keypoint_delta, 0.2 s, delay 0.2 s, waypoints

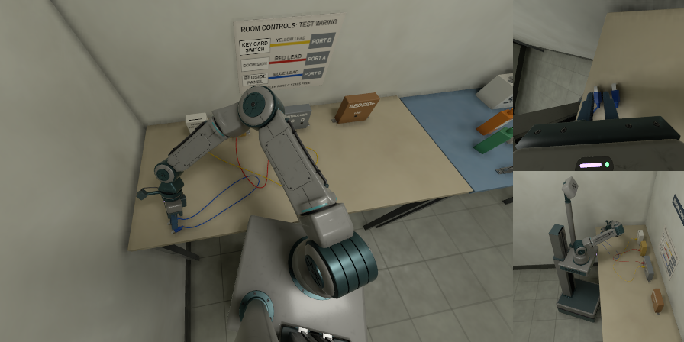R -306 710 184, -13 82 -55, -51 42 75, 17. Base. Head 11 60. Camera 1566, 0 87 50, 100 0 0

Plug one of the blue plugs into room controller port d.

R505513496500500500500500500 B500500500 E498498
